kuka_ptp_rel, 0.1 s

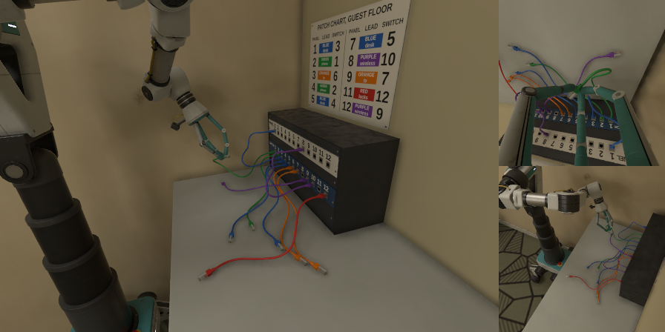R joints 101 -5 -125 110 69 -76 66, 501 103 970, 43 -22 -87, 55 83 7, 7, tips 0 -21 199, 4 1 200, -4 1 200. Torso joints 482. Base. Camera 395 -685 1262, 22 89 -40, 96 -27 -6

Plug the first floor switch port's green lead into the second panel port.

PTP_REL {A1 0.83, A2 -0.10, A3 -0.41, A4 0.44, A5 -1.77, A6 0.87, A7 -2.47}
GRIP(12.9)
